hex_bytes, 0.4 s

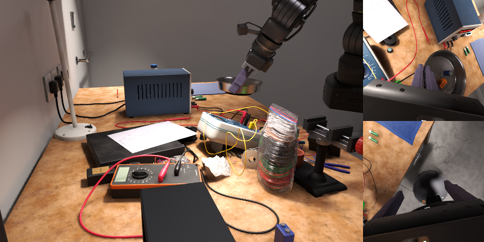R 417 39 1303, 0 100 0, 54 0 84, 110. L 161 195 875, -40 82 41, 35 -28 89, 6. Camera 335, 0 33 95, 100 0 0

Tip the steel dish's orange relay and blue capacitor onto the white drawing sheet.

8008008008008008000009C74406519FC912513FFD
